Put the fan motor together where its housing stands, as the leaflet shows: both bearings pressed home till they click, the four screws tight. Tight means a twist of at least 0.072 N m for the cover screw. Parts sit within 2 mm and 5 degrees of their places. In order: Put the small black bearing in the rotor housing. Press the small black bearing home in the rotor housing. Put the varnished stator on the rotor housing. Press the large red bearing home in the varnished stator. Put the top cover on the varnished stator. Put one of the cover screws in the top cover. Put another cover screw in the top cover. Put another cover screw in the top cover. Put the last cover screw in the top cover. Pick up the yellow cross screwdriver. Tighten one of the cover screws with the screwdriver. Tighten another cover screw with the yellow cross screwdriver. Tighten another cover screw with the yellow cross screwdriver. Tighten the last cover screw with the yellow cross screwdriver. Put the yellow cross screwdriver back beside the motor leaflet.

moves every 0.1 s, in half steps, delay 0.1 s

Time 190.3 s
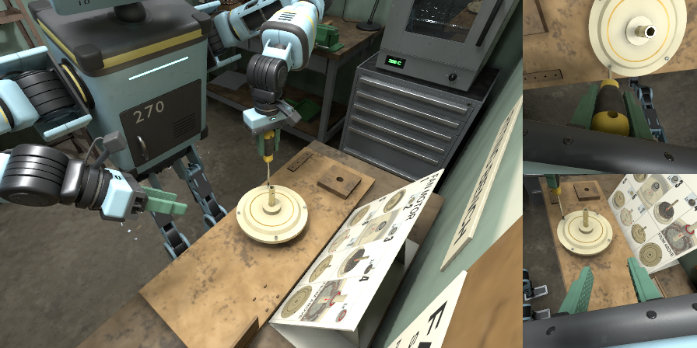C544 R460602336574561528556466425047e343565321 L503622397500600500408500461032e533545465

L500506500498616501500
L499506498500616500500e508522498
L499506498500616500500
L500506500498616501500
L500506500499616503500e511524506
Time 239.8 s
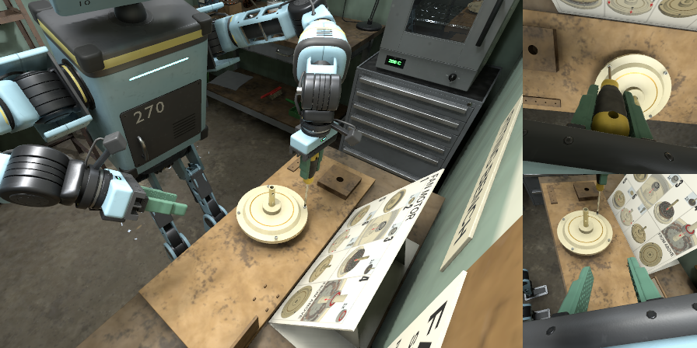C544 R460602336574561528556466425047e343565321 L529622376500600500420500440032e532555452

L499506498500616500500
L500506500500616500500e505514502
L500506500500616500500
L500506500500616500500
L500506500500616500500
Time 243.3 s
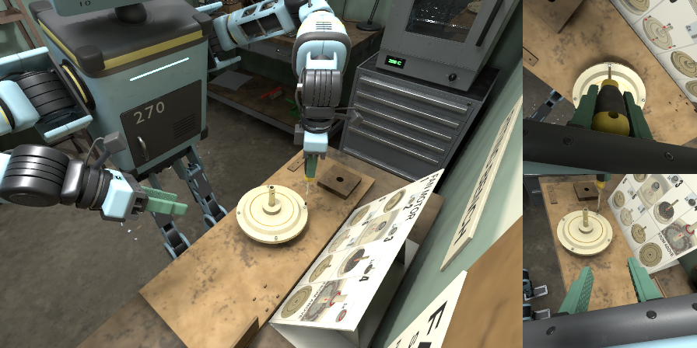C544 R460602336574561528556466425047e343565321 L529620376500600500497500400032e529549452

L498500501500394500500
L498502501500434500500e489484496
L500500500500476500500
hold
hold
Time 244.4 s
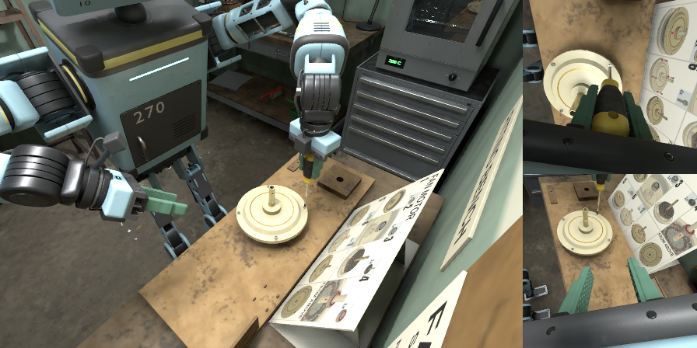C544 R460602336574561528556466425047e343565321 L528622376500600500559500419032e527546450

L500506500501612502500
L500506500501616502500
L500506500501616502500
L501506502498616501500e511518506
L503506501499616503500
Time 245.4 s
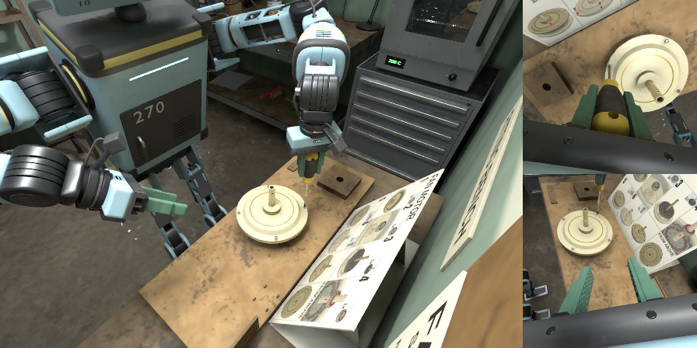C544 R460602336574561528556466425047e343565321 L528623376501600500401501489032e532556452

L502506499501616502500
L500506500498616501500
L500506500498618501500
L502506499501618502500e503512503
L502506499501616502500
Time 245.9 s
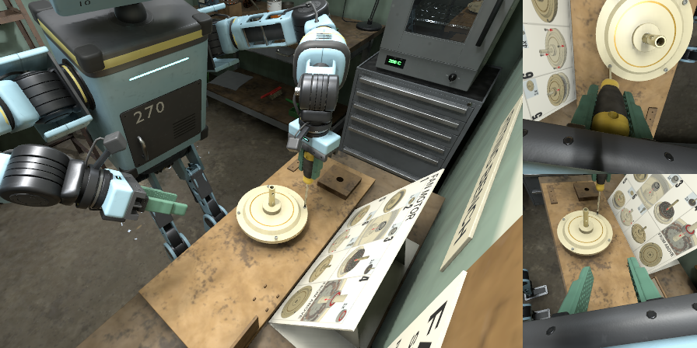C544 R460602336574561528556466425047e343565321 L528623376501600500444500583032e534560453

L500506500500616500500
L500506500500616500500
L500504500501616502500
L500504500501616502500e503510503
L500502500501606502500
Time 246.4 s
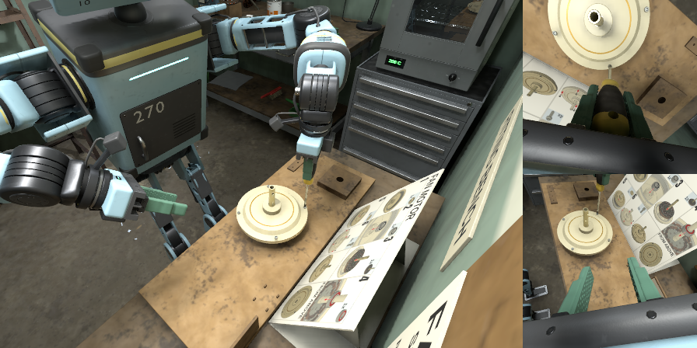C544 R460602336574561528556466425047e343565321 L529623376501600500545499589032e535564453

L500494500498562501500
L501484502498506501500
L500482500498450501500
L500492500500408500500e496484500
L500500500500390500500e495484498
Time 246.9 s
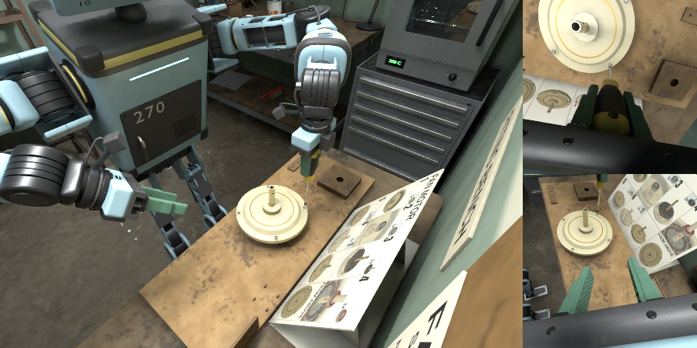C544 R460602336574561528556466425047e343565321 L528620377500600500555500583032e535563454

L502500499500388500500
L502500499498388501500
L500500500498388501500
L500500500500386500500e496484500
L500500500500386500500
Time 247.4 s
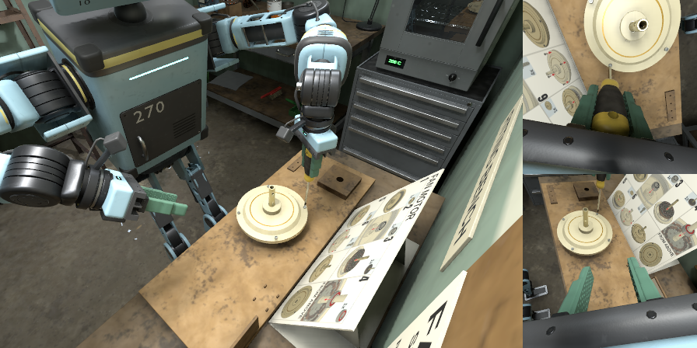C544 R460602336574561528556466425047e343565321 L529620376500600500455500590032e534560453

L500500500500388500500
L500498500500388500500
L500500500500386500500e493482499
L500500500500386500500
L500498500499388498500
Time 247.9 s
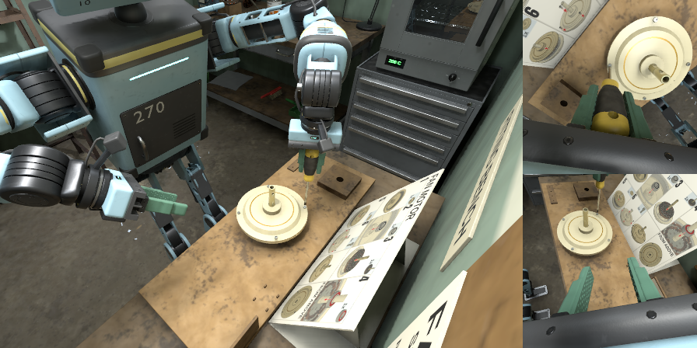C544 R460602336574561528556466425047e343565321 L529620376500600500400500505032e533556453

L500502500500388500500
L500500500500388500500e492482497
L500500500500386500500
L500500500499386498500
L500498500500386500500e488476497
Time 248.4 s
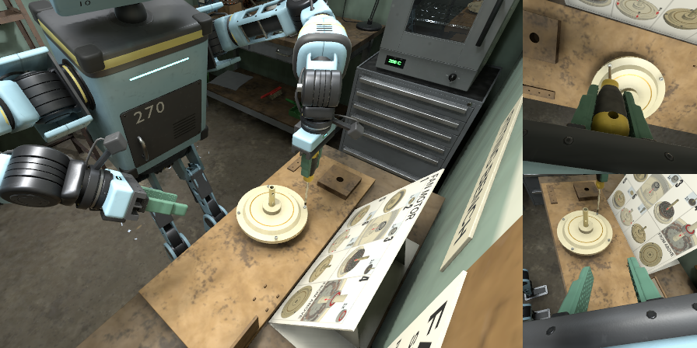C544 R460602336574561528556466425047e343565321 L529621376500600500446500416032e531552452

L500500500500386500500
L500500500500388500500
L498502501500388500500
L500500500500394500500
L500500500500434500500
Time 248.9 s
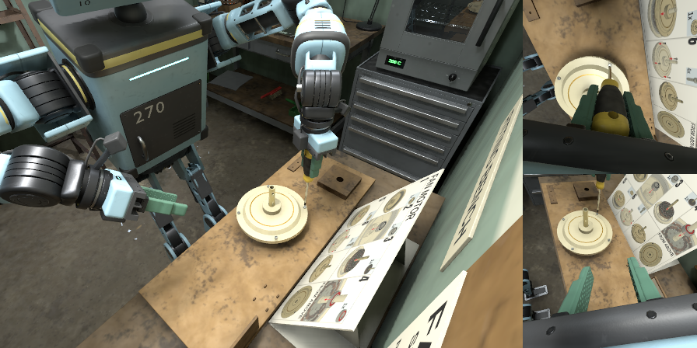C544 R460602336574561528556466425047e343565321 L528621376500600500546500411032e528546451

L500498500500476500500
hold
L500500500
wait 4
L500502500
hold
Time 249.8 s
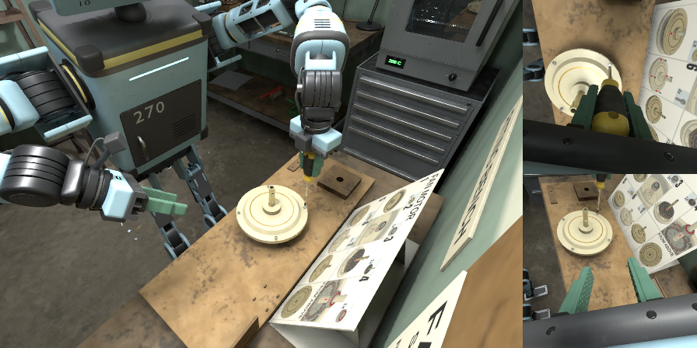C544 R460602336574561528556466425047e343565321 L528621376500600500563500422032e527545451

hold
hold
L500508500
L501518502500508500500
L501516502500546500500
L501506502500590500500
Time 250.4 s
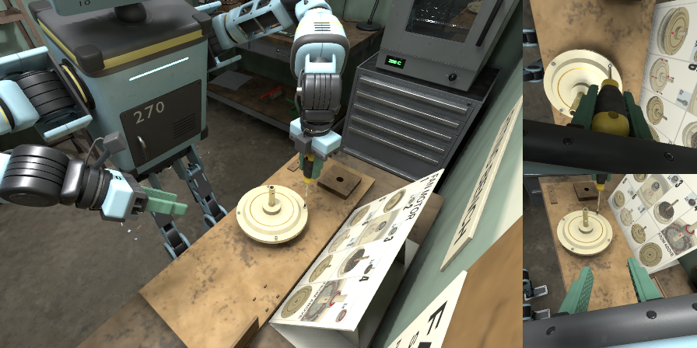C544 R460602336574561528556466425047e343565321 L529623376500600500561500421032e527546450

L501506502500612500500e512520503
L503506501500616500500
L502506499500616500500
L502506499500616500500
L502506499500616500500
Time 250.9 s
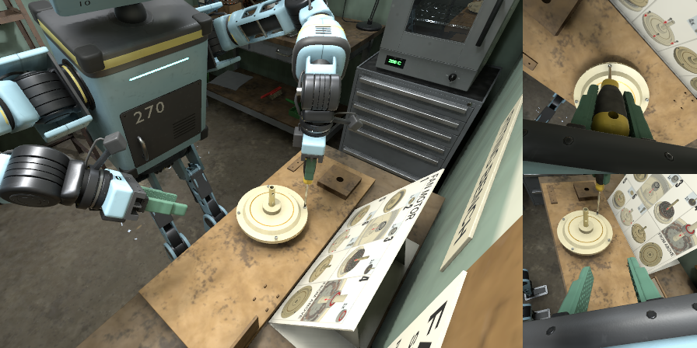C544 R460602336574561528556466425047e343565321 L529623376500600500471500404032e530551452

L502506499500614500500e508518503
L502506499500616500500
L502506499498618501500
L502506499498616501500e509518505
L499506498498616501500
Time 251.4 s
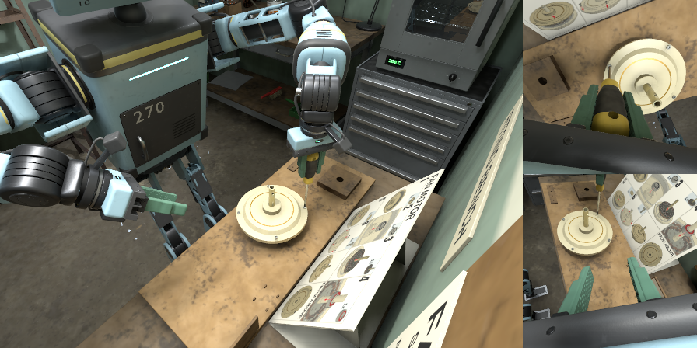C544 R460602336574561528556466425047e343565321 L529623376500600500402500480031e532556452

L499506498498616501500
L499506498498616501500e506514504
L500506500498616501500
L500506500498616501500
L499506498500616500500
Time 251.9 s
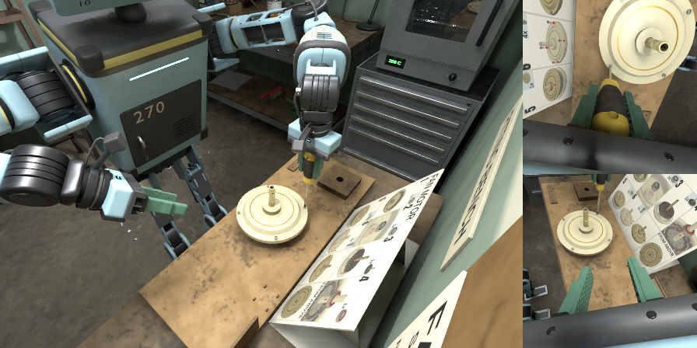C544 R460602336574561528556466425047e343565321 L529623376500600500435500576031e534560453

L499506498500616500500
L498504501501616502500e503510503
L498504501499618503500
L498504501501616502500
L498502501501606502500
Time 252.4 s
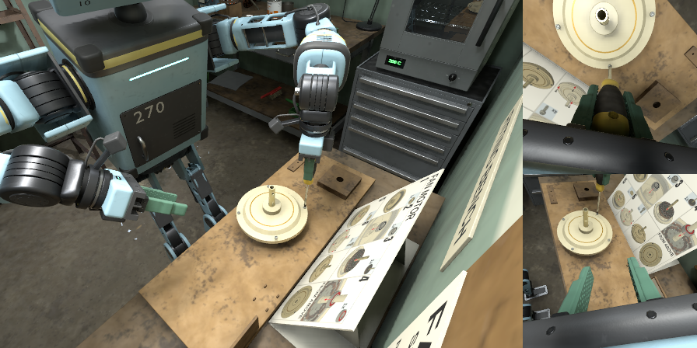C544 R460602336574561528556466425047e343565321 L529623376501600500536500593031e535563453

L499494503501562502500
L499484503499508503500
L498482501501450502500e496482500
L501492497500408500500e494482496
L501500497500390500500e495484498
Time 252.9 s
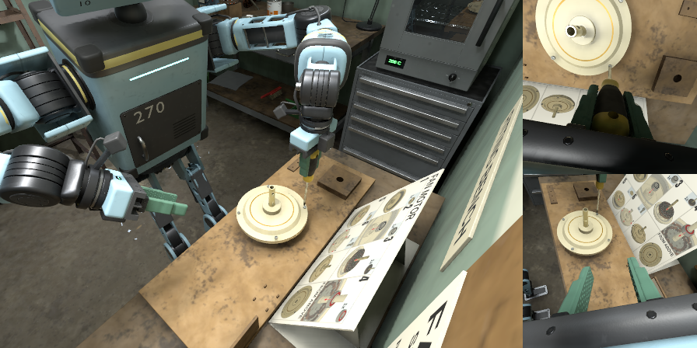C544 R460602336574561528556466425047e343565321 L528621377500600500563500577032e535563454

L502502499500386500500
L500500500500388500500
L500498500497388499500
L500500500499386498500
L502500499500388500500e495484498
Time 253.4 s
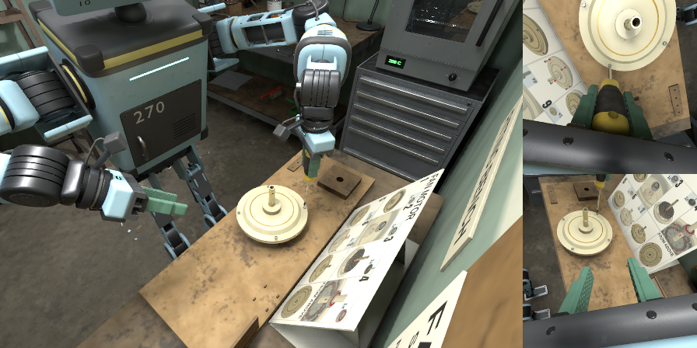C544 R460602336574561528556466425047e343565321 L528620376500600500465500594032e534560453

L501500497498388501500
L500500500498386501500
L501498502500386500500
L501498502500386500500e492482497
L500500500500386500500
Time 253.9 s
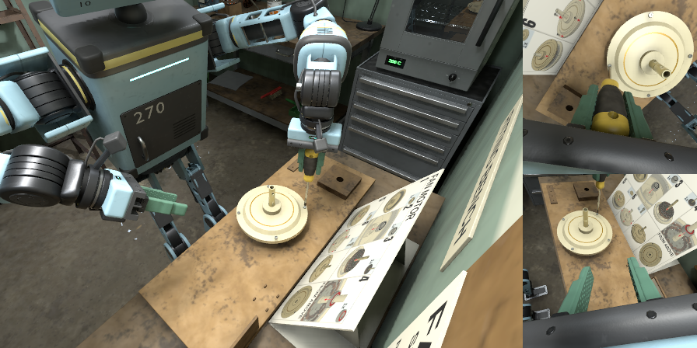C544 R460602336574561528556466425047e343565321 L529620376500600500401500516032e533556453

L500500500500386500500
L501502502500388500500e492482497
L500500500500388500500
L500498500500386500500
L500500500500386500500
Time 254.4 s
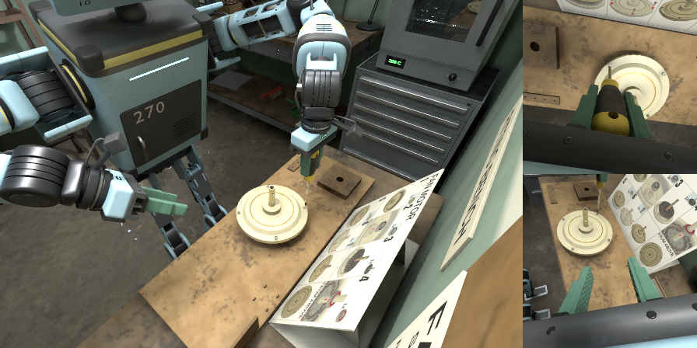C544 R460602336574561528556466425047e343565321 L529621376500600500438500422032e530551452

L501500502499386498500e488476497
L501500502499388498500
L498498501500388500500
L498502501500394500500
L500500500500434500500
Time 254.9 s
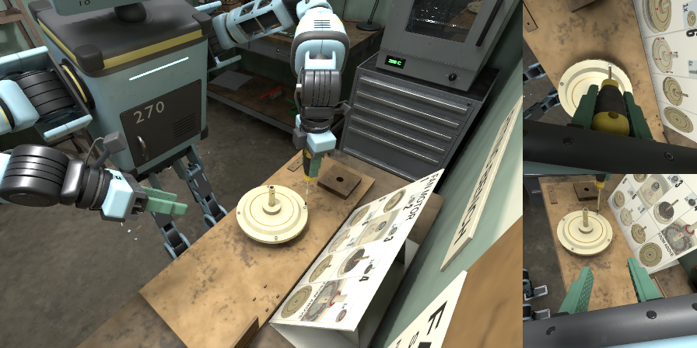C544 R460602336574561528556466425047e343565321 L529621377500600500537500407032e527546451

L500500500498476501500
hold
L500500500500500500500
L500500500
L499510498
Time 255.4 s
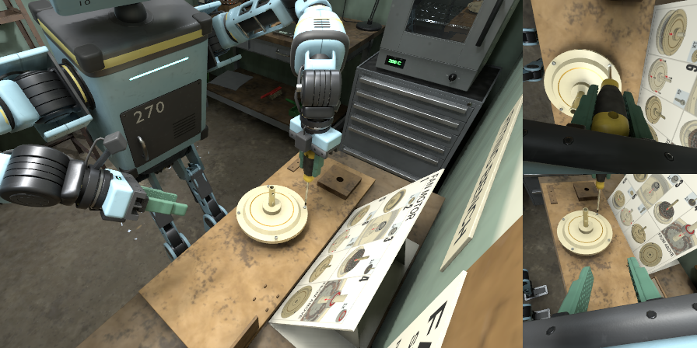C544 R460602336574561528556466425047e343565321 L529621376500600499563499423032e527545451

L499520498500508500500
L500516500500546500500
L500506500500590500500e510516502
L500506500500610500500
L500506500500614500500
